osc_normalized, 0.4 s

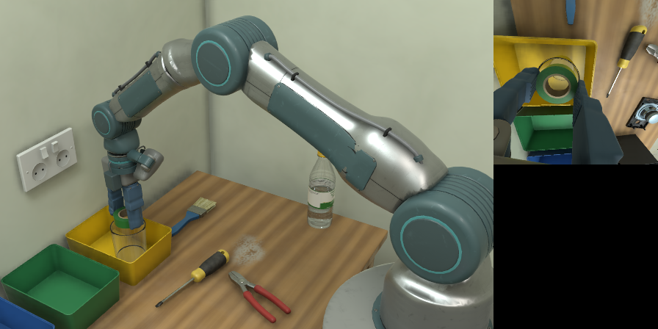R 580 401 122, -7 -5 -100, -86 -50 8, 59. Camera -552 428 900, 84 -21 -50, -24 -97 0

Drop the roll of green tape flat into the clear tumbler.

[0.005, -0.002, -0.047, 0.007, 0.013, 0.000, -0.63]
